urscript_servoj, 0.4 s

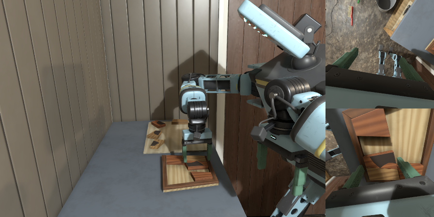R joints 114 49 -98 125 -97 83 -3, 403 -197 53, 0 0 -100, 98 -19 0, 89. L joints 103 49 -55 130 99 -115 81, 374 217 204, 0 0 -100, 0 -100 0, 110. Torso joints 407. Base. Camera 784 650 545, -26 -92 -28, -96 29 -4
servoj([1.9935, 0.8636, -1.7172, 2.1859, -1.7002, 1.4403, -0.0455]) # right
rq_move(48) # right
servoj([1.7941, 0.8506, -0.9562, 2.2677, 1.7313, -1.9987, 1.4057]) # left
rq_move(0) # left
set_torso([0.407])
set_base([0.000, 0.000, 0.0000])

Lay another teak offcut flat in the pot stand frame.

servoj([2.0414, 1.1646, -1.6578, 2.2759, -1.6189, 1.5111, -0.0069]) # right
rq_move(79) # right
set_base([0.000, 0.000, -0.0002])
